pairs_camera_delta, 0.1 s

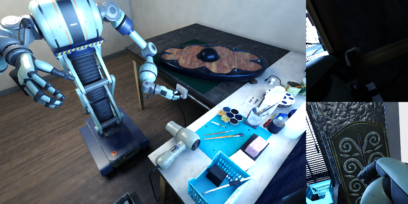R -252 -43 431, 76 44 48, 17 57 -80, 96, tips 15 -12 123, 21 106 124, 4 106 125, -13 107 122. L 163 -58 1006, 78 -17 61, -59 -55 60, 31, tips 15 -23 125, 24 -69 125, 6 -69 125, -10 -43 55. Camera 1454, -3 -72 -69

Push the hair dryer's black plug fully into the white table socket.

R: position x=+0 y=+0 z=+0 rotation rx=+0.0 ry=+0.0 rz=+0.0 | L: position x=+2 y=-1 z=+1 rotation rx=+0.0 ry=+0.0 rz=-0.2 grip=-14 thumb thumb_x=+1 thumb_y=-15 thumb_z=-3 index index_x=+0 index_y=+6 index_z=-1 middle middle_x=-1 middle_y=+7 middle_z=-2 ring ring_x=+0 ring_y=+0 ring_z=+0
